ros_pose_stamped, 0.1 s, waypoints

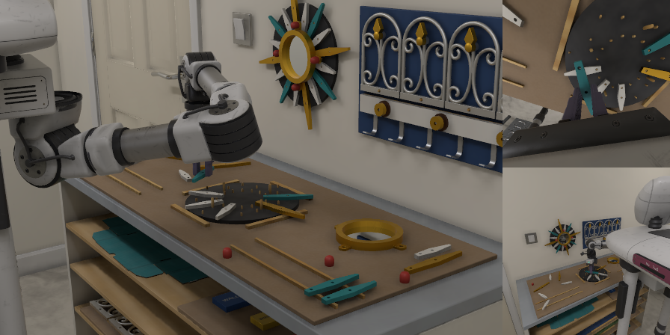R 575 101 85, -2 -1 -100, 72 -69 -1, 18. Base. Camera 9 -1400 569, 40 87 -29, 91 -42 -3
pose: {position: {x: 0.5750, y: 0.1013, z: 0.0854}, orientation: {x: 0.920, y: 0.392, z: -0.014, w: 0.002}}
gripper: {position: 0.0178}
base: {forward: 0.0000, left: 0.0000, turn_left: 0.000}

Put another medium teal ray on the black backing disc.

pose: {position: {x: 0.5825, y: 0.0698, z: 0.0827}, orientation: {x: 0.904, y: 0.428, z: -0.010, w: 0.002}}
gripper: {position: 0.0000}
base: {forward: 0.0001, left: -0.0001, turn_left: 0.000}
